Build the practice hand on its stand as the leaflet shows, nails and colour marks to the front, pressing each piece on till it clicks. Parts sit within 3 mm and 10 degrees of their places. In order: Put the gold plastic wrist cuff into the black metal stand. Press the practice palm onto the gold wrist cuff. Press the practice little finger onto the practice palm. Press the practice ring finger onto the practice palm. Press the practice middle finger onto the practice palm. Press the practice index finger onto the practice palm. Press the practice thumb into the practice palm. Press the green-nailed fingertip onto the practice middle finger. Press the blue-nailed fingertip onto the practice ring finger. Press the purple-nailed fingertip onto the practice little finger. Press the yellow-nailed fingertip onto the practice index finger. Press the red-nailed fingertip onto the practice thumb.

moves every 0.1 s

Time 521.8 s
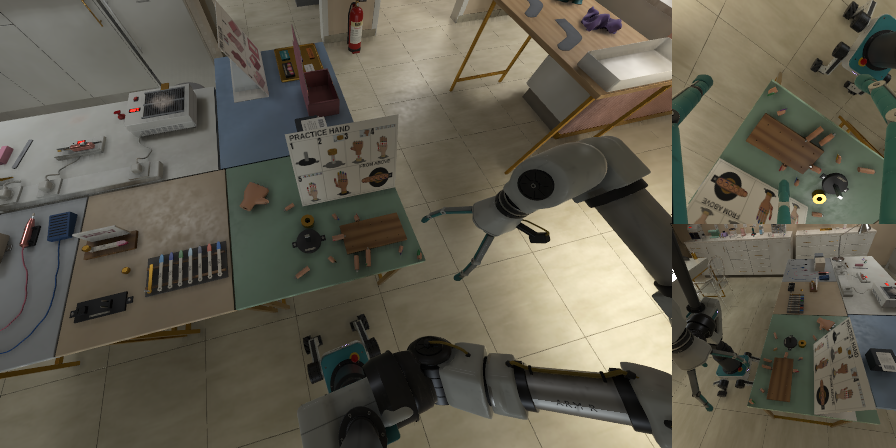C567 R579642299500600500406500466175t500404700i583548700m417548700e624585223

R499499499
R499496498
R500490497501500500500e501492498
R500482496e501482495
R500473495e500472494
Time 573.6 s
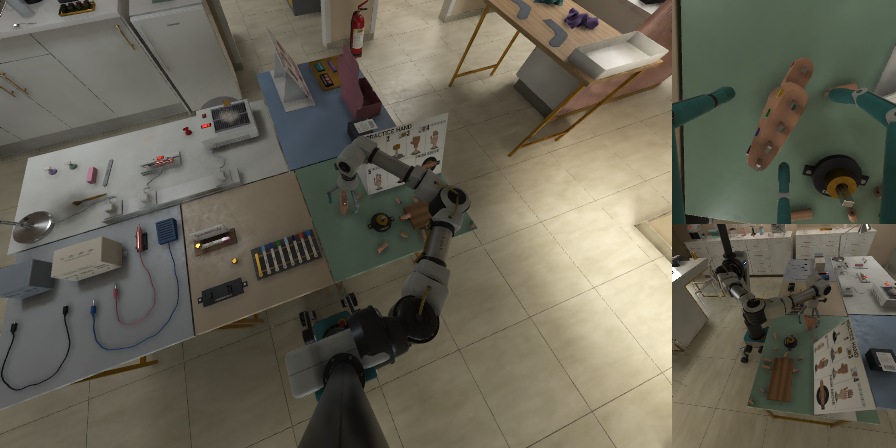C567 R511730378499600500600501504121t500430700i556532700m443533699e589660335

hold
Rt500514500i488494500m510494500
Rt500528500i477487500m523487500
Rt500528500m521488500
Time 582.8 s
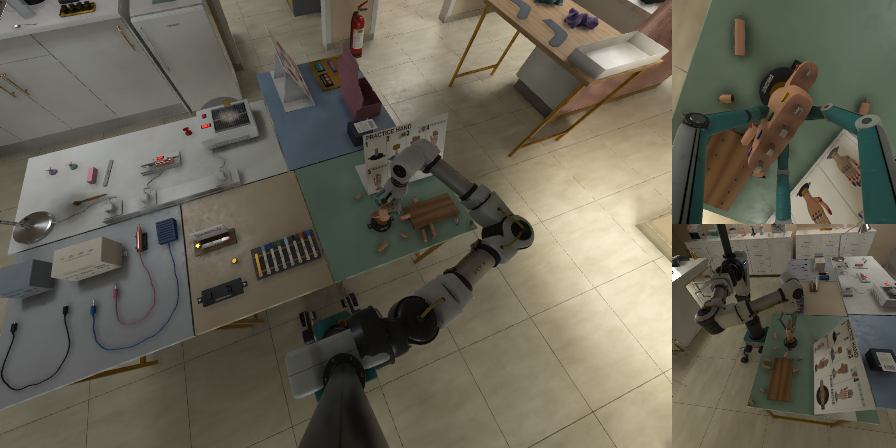C567 R553713362501600501465499594038t500474701i520513699m477512700e623654308

hold
hold
R500501498
R500497498
R499490499
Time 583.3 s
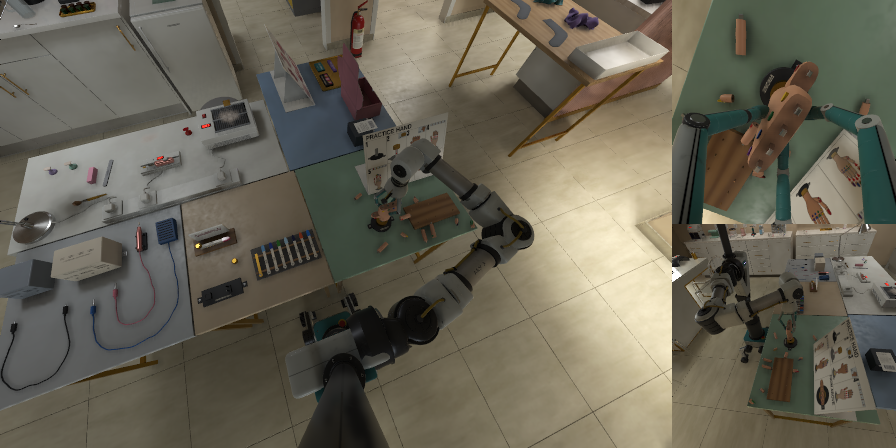C567 R554713361501600501465500594038t500474702i520513699m477512700e623654307

R499483499
R499480499
R499482498
hold
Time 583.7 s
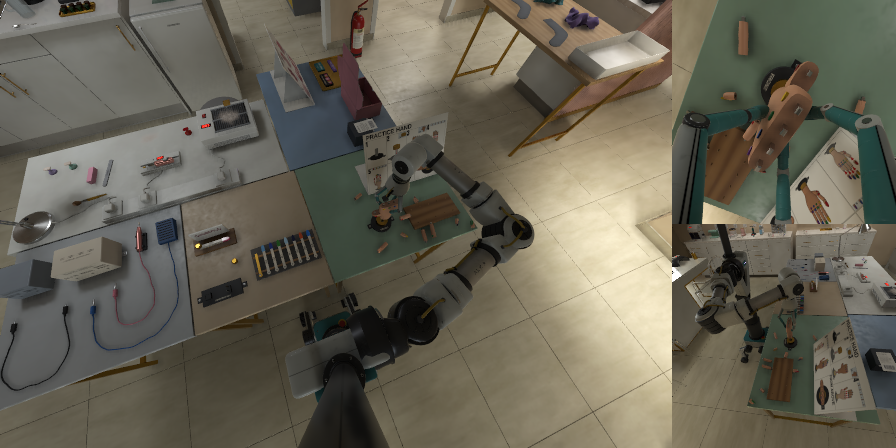C567 R553708361501600501465500594038t500474702i520513700m477512700e622653308

hold
hold
hold
R499503499500499499500e501498499
R498508500499499499500
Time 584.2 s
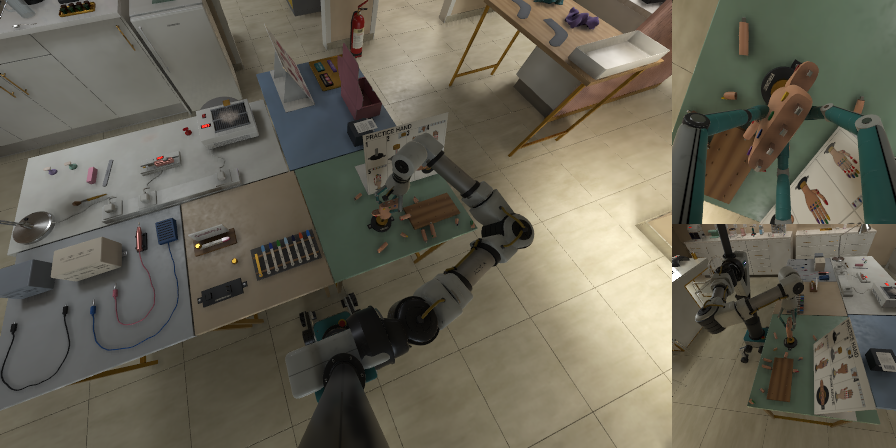C567 R553708361501600501465500594038t500474702i520513700m477512700e622653308

R498512500
R498513500499499499500
R499511499500498499500
R499507498
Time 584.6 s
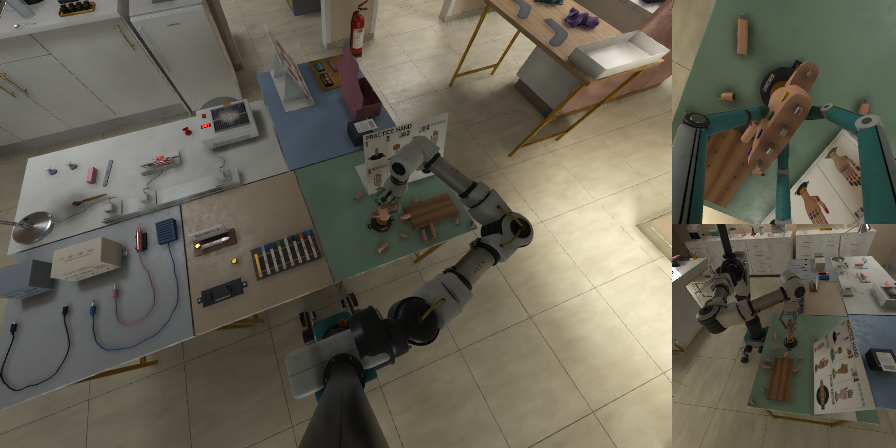C567 R553712361502600499464501593038t500474702i520513700m477512700e622653308

R499504499500501500500
R500502499500505500500
R500503499500504500500
R499504499500500500500
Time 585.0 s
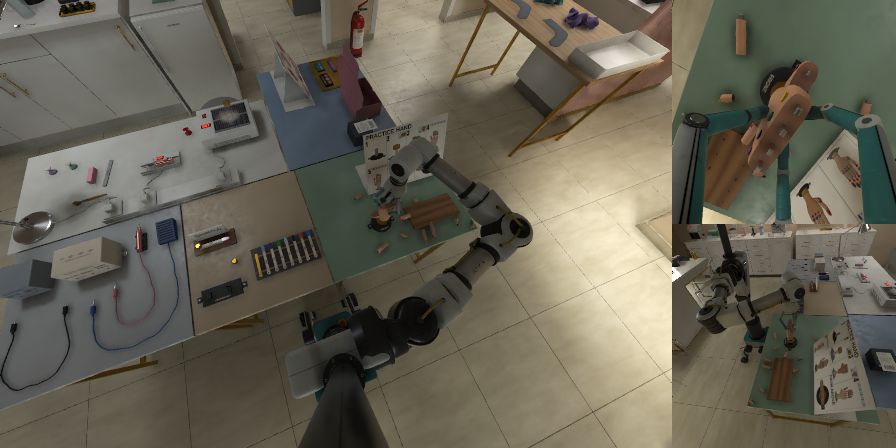C567 R553713362502600500466501594038t500474701i520513699m477512700e622653309

hold
R499504499500498500500
hold
hold
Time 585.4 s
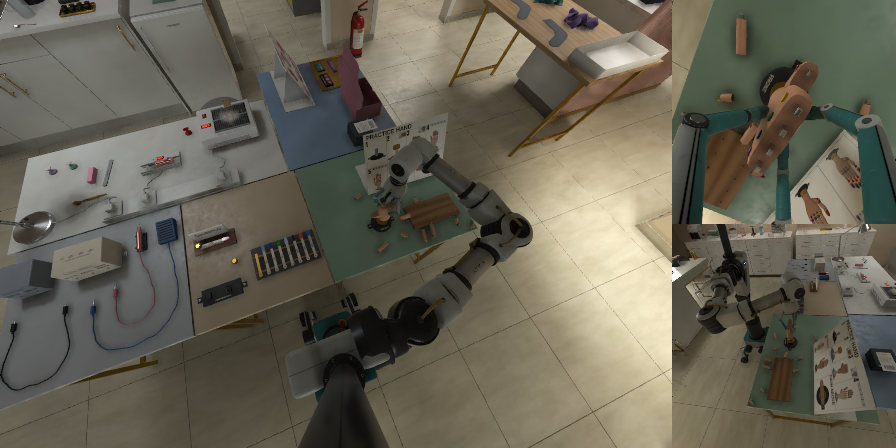C567 R553713362502600500464501593038t500474701i520513699m477512700e622654309

hold
R500501499
R500499499
R500497499
R500497499
R500498499500498500500
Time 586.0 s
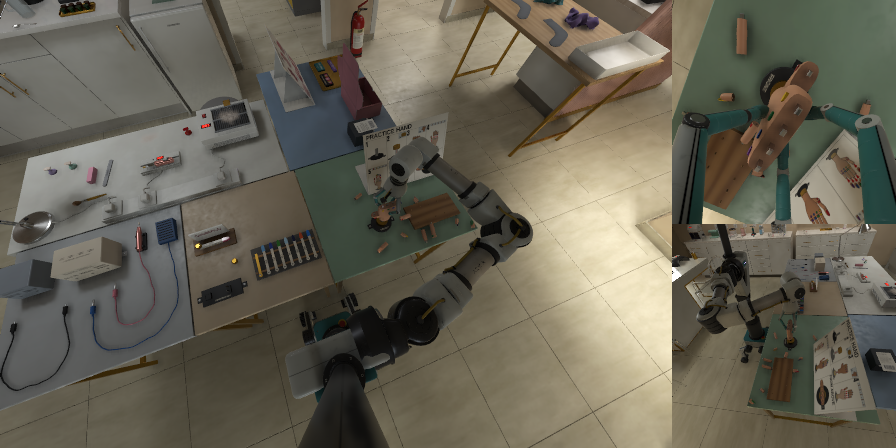C567 R553713362502600499464501593038t500474702i520513699m477512700e622653309

R500500499
R499501499501501500500
R499502499501505500500
R499503499500503500500
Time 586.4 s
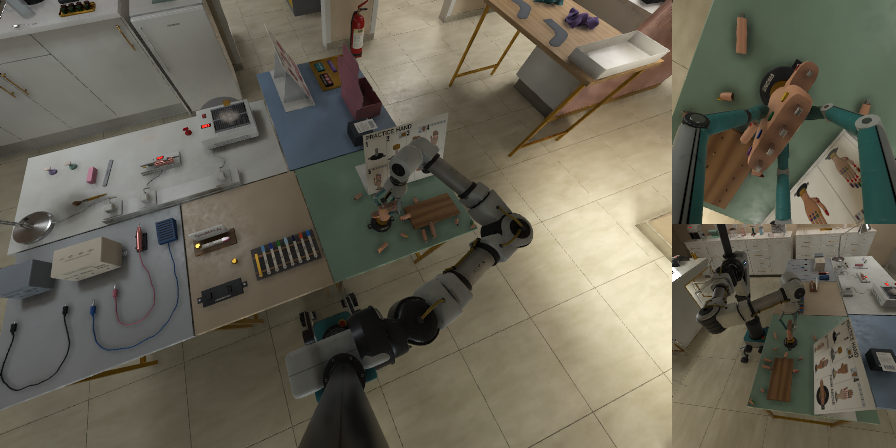C567 R553713362502600500464501593038t500474701i520513699m477512700e622654309

R500504499500500500500
hold
R499504499
hold
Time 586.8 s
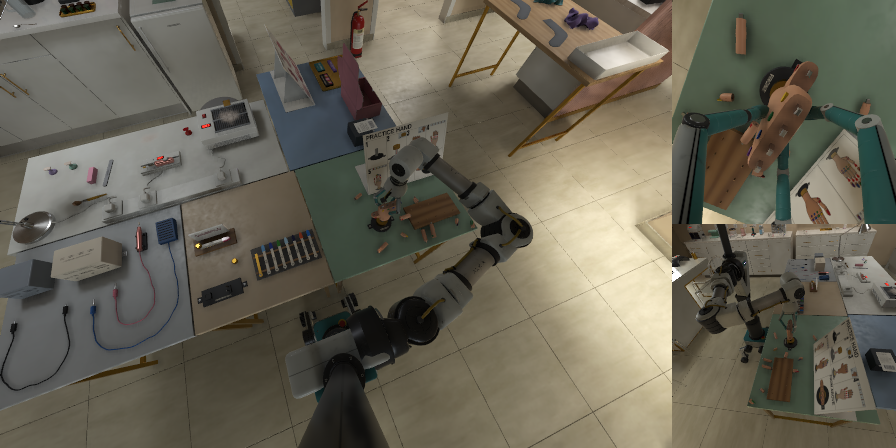C567 R553713362502600500465501593038t500474701i520513699m477512700e622654309

hold
R500501499
R500499499
R499497499
R498497499500499500500
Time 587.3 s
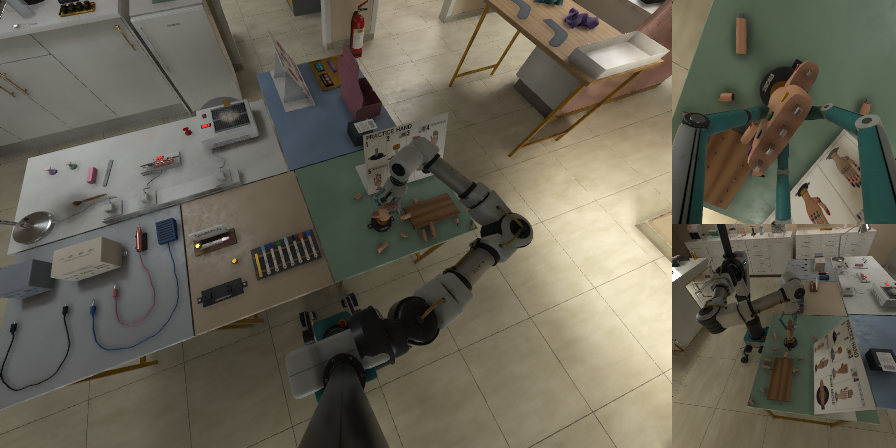C567 R553713362502600500464501593038t500474702i520513699m477512700e622654309

R498498499500498500500
R498500498500497500500
R499501498500501500500
R499502498500505500500
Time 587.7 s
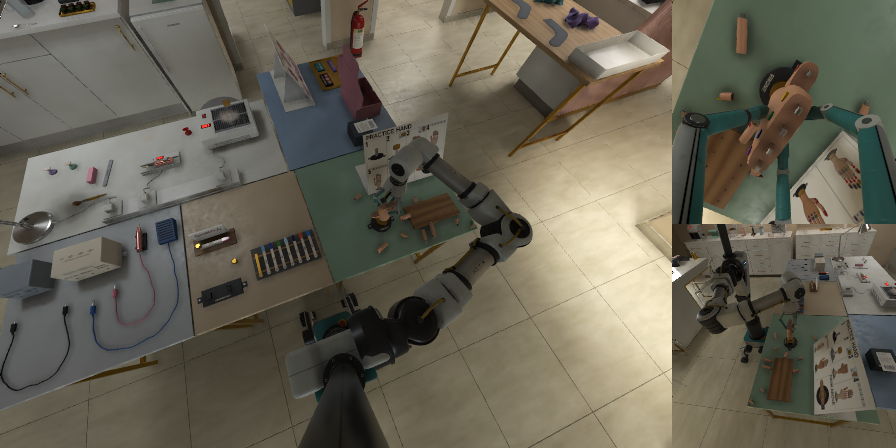C567 R553713362502600500463501593038t500474702i520513699m477512700e622654309

R499503499500504500500
R499504499500500500500
hold
R499504499
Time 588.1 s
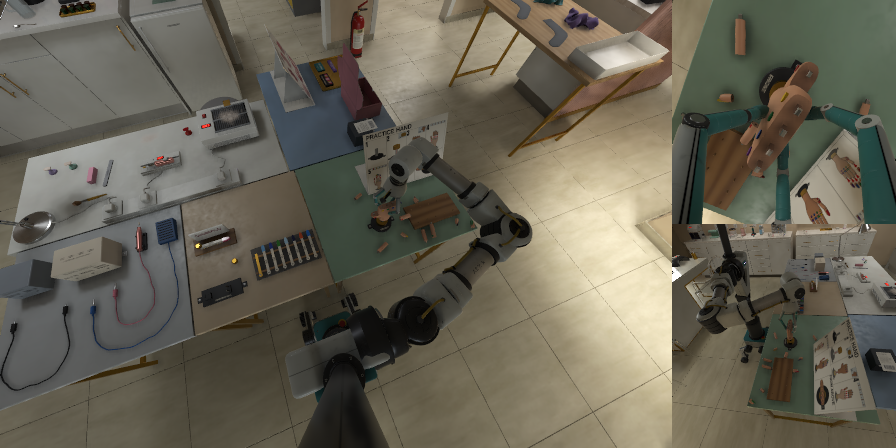C567 R553713362502600500465501594038t500474701i519513699m477511700e622654309

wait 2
R499501499
R499499499
R499497499
R500497500
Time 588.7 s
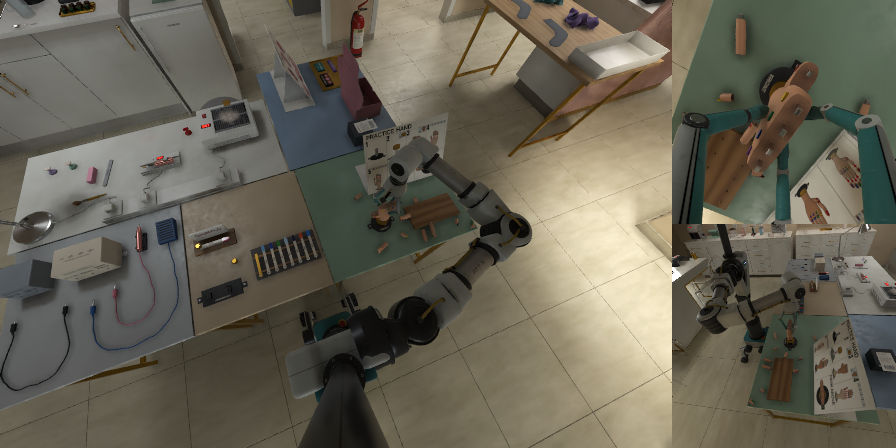C567 R553713362502600499464501593038t500474702i520513699m477511700e621654309

R500498500501498500500
R500500499501497500500
R499501499500500500500
R499502499500505500500
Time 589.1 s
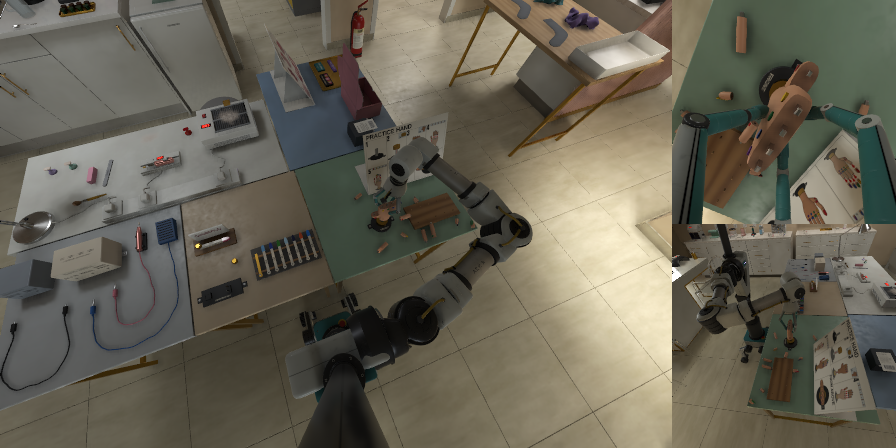C567 R553713362502600500463501593038t500474702i520513699m477511700e622654309

R499503499500504500500
R499504499500501500500
R499504499500498500500
hold
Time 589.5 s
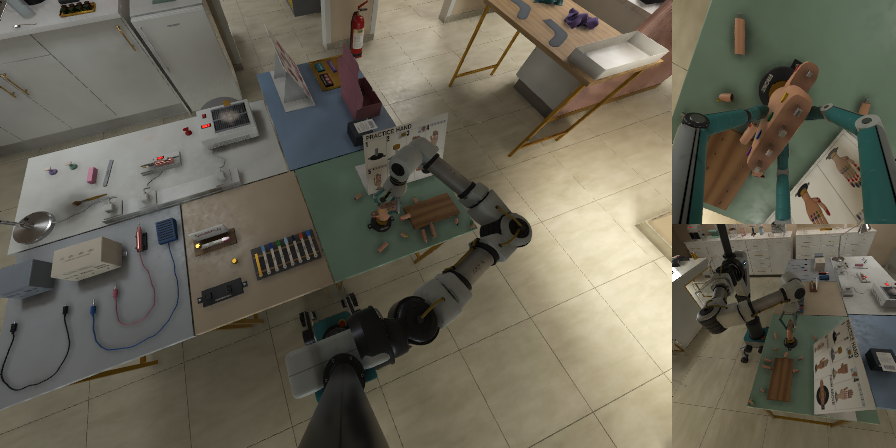C567 R553713362502600500465501594038t500474701i519513699m477511700e622654309

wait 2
R500501499
R500499499
R500497499
R500497499
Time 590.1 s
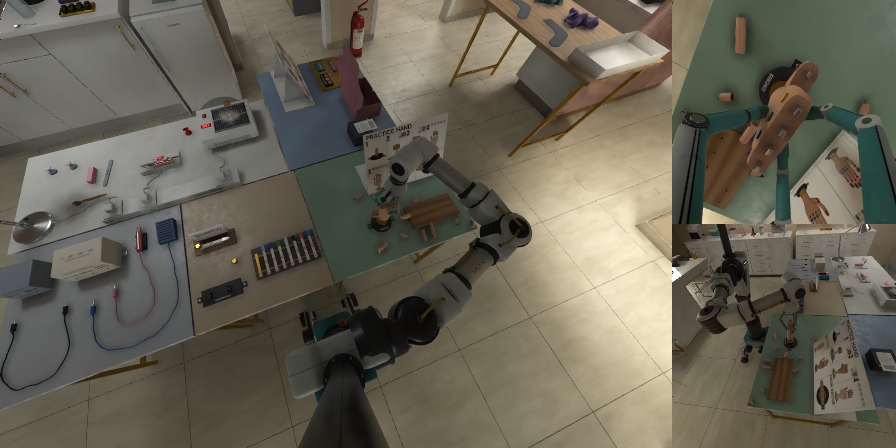C567 R553713362502600499464501593038t500474702i520513699m477511700e622654309

R500498498501498500500
R500499498
R500501498500501499500
R500502499500505499500
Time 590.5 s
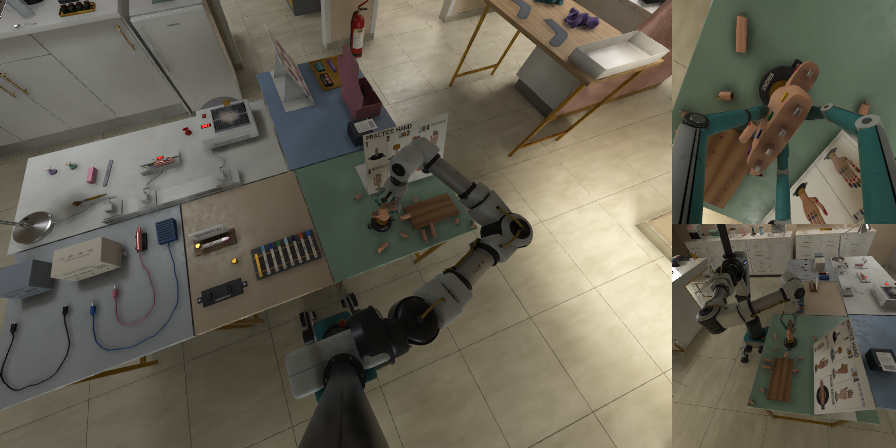C567 R553713362502600500463501593038t500474702i520513699m477511700e622654308

R499503499500503499500
R499504499500500500500
R499504499500498500500
R500504499
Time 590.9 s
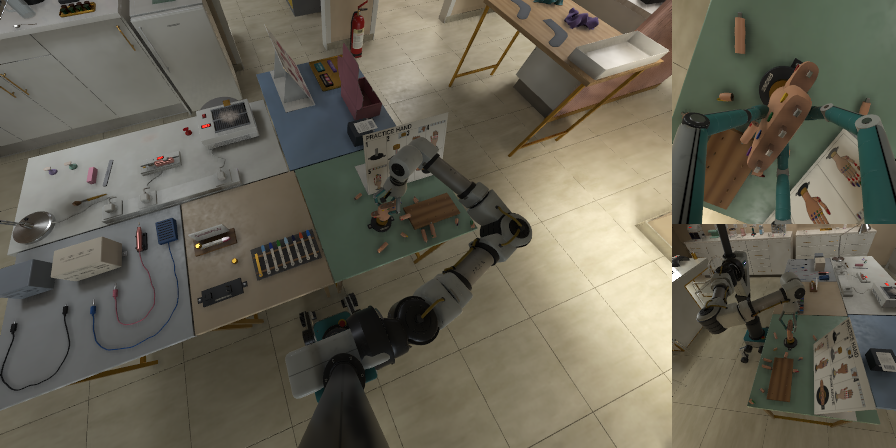C567 R553713362502600500465501594038t500474701i519513699m477511700e622654309

hold
hold
R500501499
R499499499
R499497499
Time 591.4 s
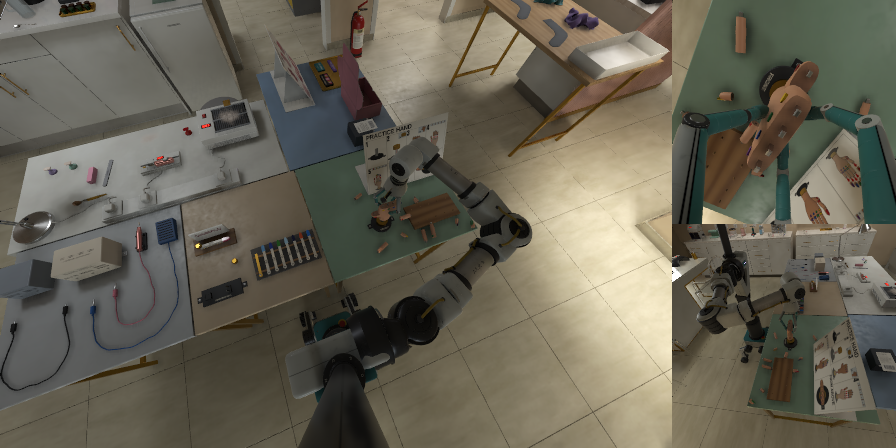C567 R553713362502600500464501593038t500474702i519513699m477511700e622654309

R499496499
R499498499500498500500
R499499499500497500500
R499501499500501500500
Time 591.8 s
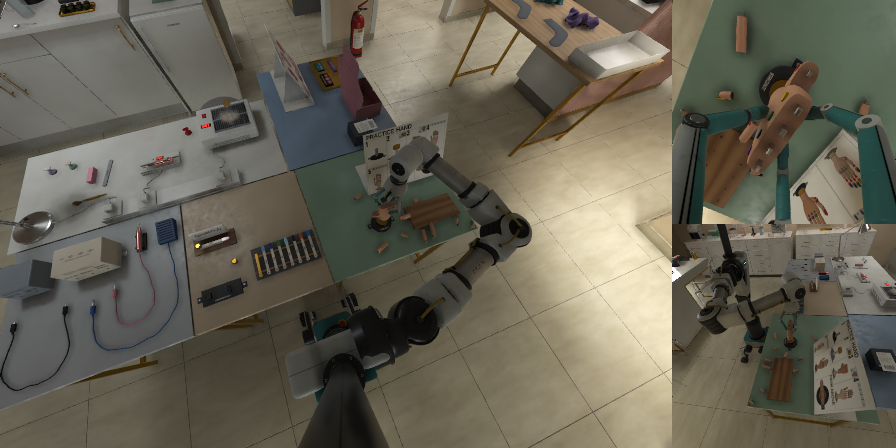C567 R553713362502600500463501593038t500474702i520513699m477511700e622654309

R499502499500505500500
R499503499500504500500
R499504499500500500500
hold
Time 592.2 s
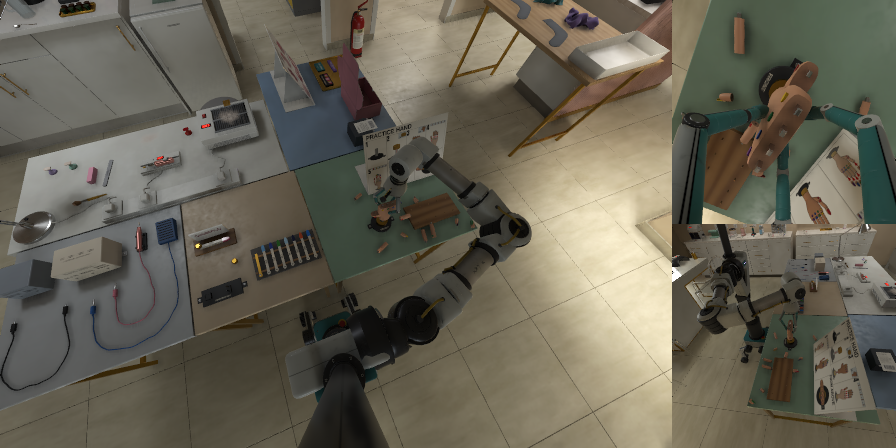C567 R553713363502600500465501594038t500474701i520513699m477511700e621654309

hold
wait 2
R500501499
R500497499
R499490499
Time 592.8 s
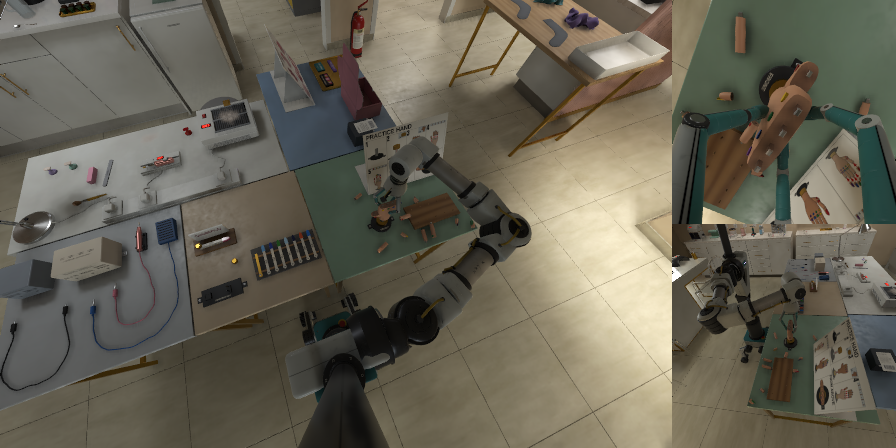C567 R553713362502600499464501593038t500474702i520513699m477511700e621654309

R499483499e501495499
R499480498e501493499
R499482498
R499489498
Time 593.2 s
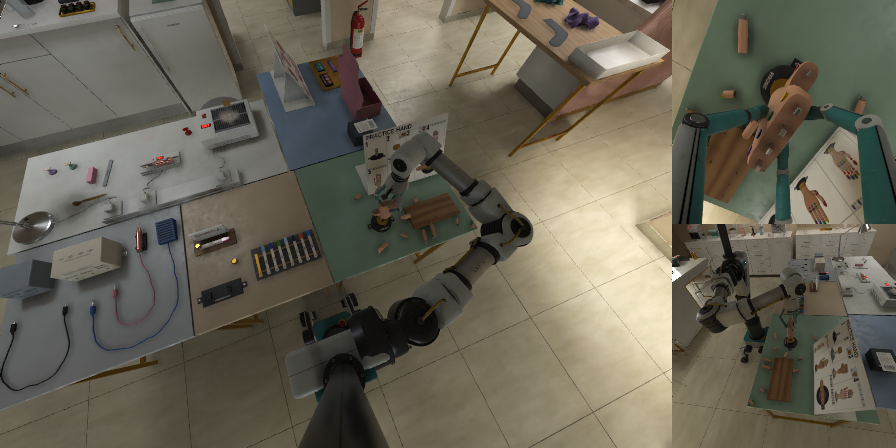C567 R553708362502600500464501593038t500474702i520513699m477511700e621652309

hold
hold
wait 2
R499503498500500499500
R499508497
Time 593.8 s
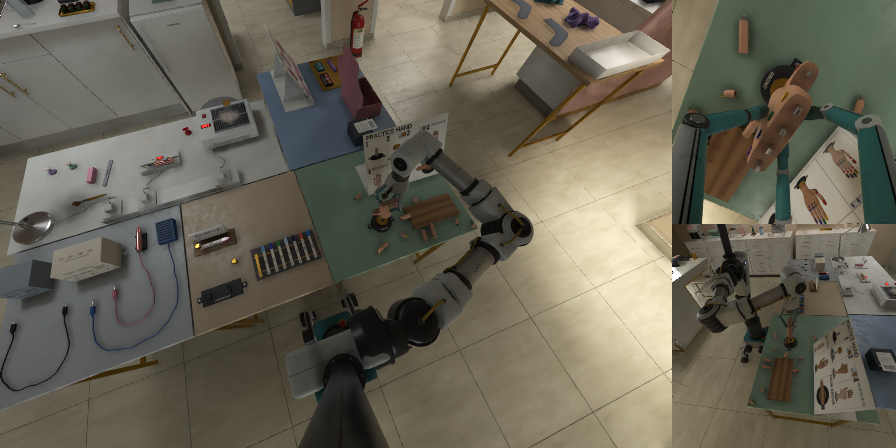C567 R553707362502600500464501593038t500474702i520513699m477511700e621652309

R499513496
R499513496
R499510497501498500500
R499507498501497500500
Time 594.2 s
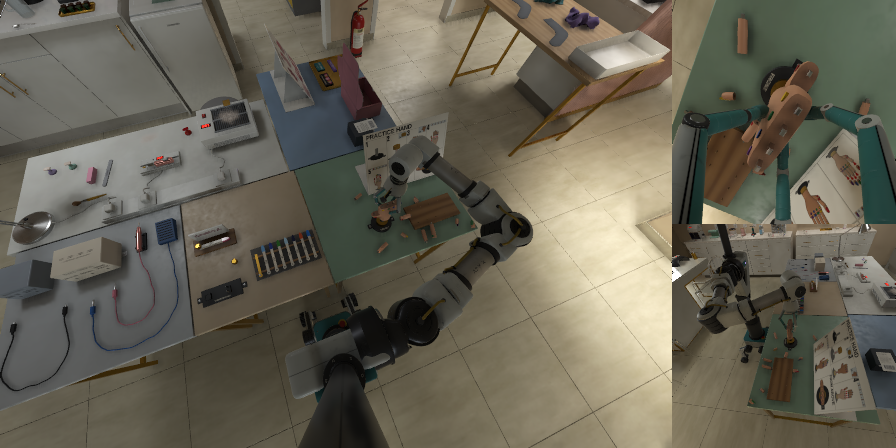C567 R553712361503600500464501593038t500474702i520513699m477511700e621653309

R499504498500500500500
R499503499500505500500
R499503499500504500500
R499504499500500500500
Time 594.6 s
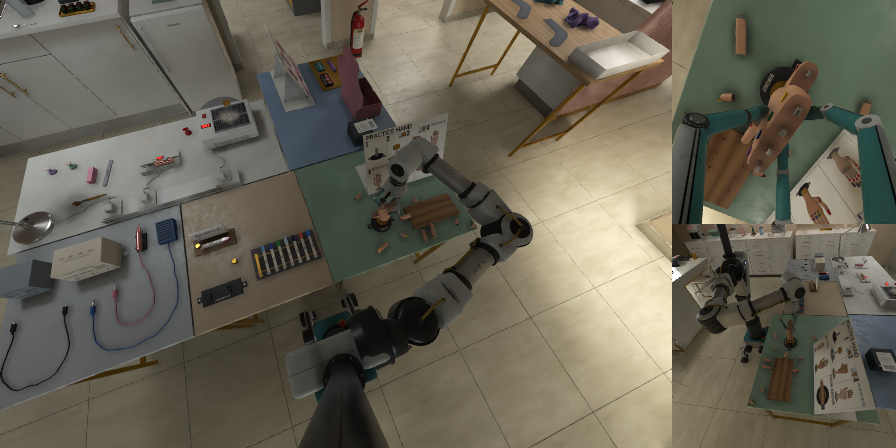C567 R553713362503600500466501594038t500474702i520513699m477512700e622653309

hold
hold
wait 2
R499501499
R499499499
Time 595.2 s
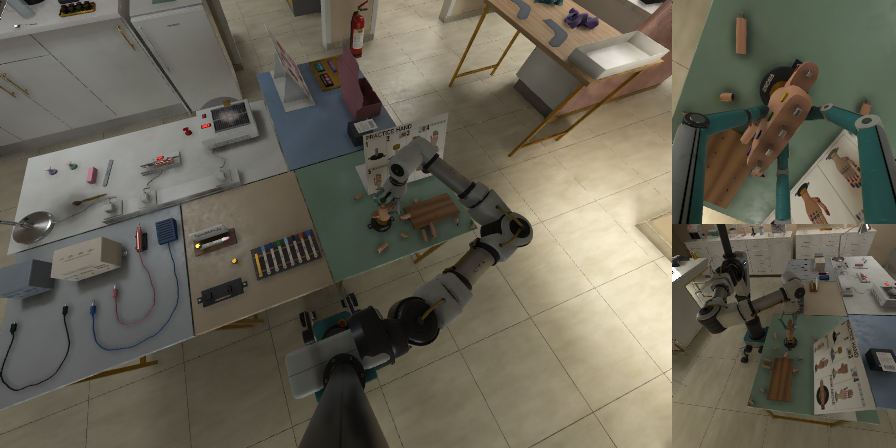C567 R553713362502600500464501593038t500474701i519513699m477511700e622653309

R499498499
R499497498
R499498498500498500500
R498500498
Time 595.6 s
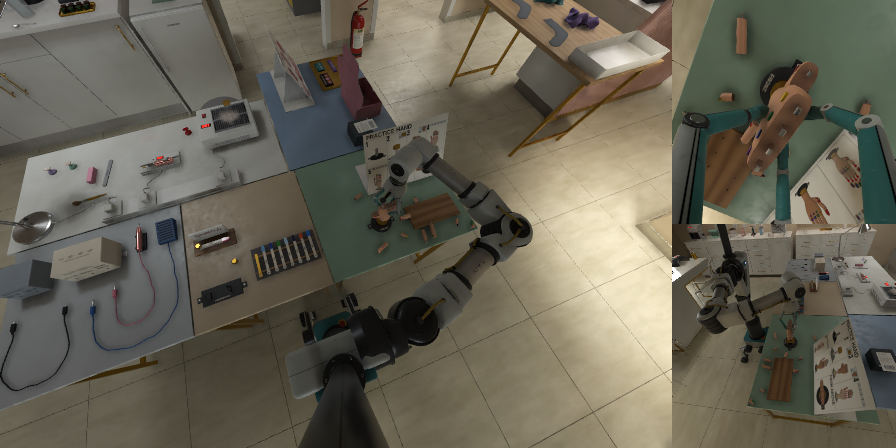C567 R553713361503600500464501593038t500474702i520513699m477511700e622653309

R499501498500501500500
R499502498500505500500
R499503499500503500500
R499504499500500500500
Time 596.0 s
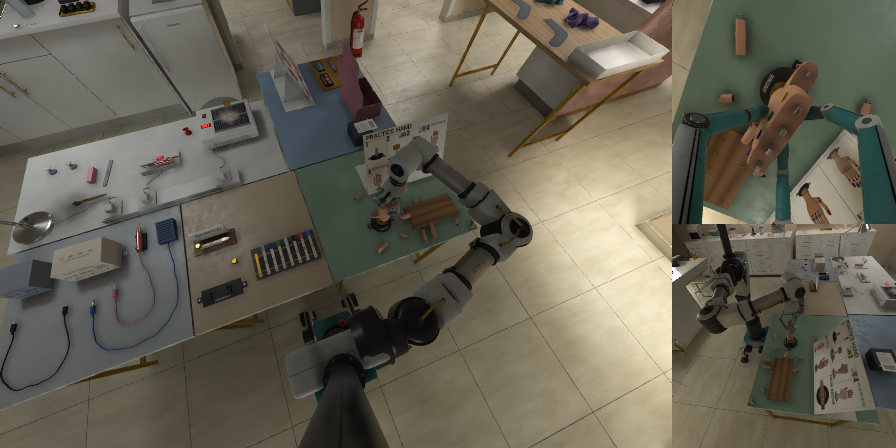C567 R553713361502600500466501594038t500474702i519513699m477511700e621653309

R499504499
hold
R499504499500499499500
hold
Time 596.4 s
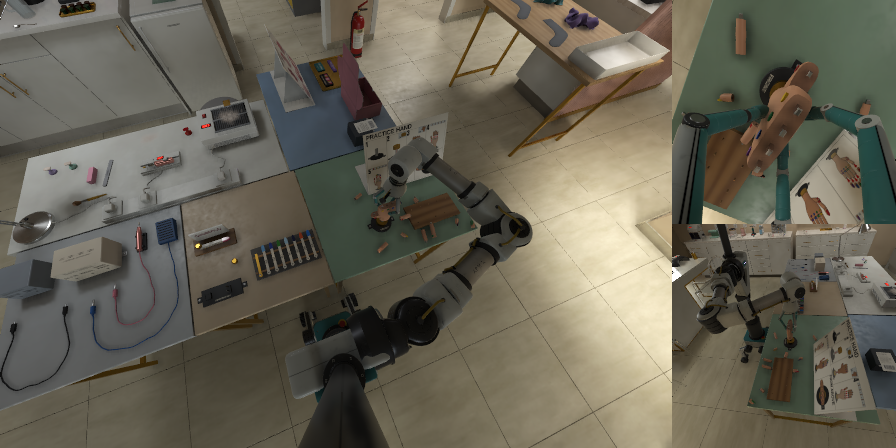C567 R553713362503600500465501593038t500474701i519513699m477511700e621653309

hold
R500504499500500500500
R500503499
R500500499
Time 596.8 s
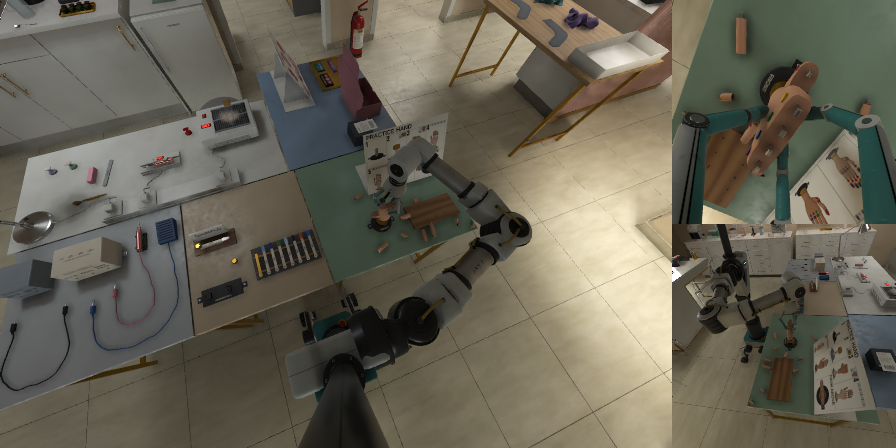C567 R553713362503600500464501593038t500474701i519513699m477511700e621653310

R500498499
R501496499
R501497498500499500500
R501499498500497500500
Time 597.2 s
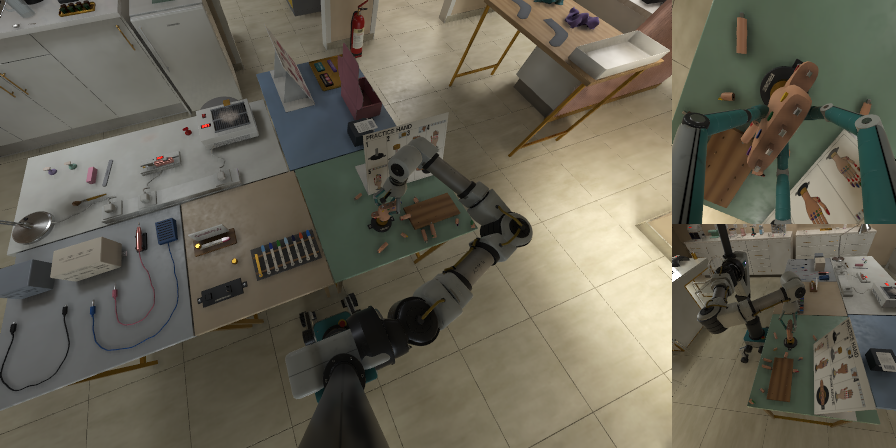C567 R553713361503600500464501593038t500474702i520513699m477511700e622653309

R500500498500499500500
R500501499500503500500
R499502499500505500500
R499504499500502500500
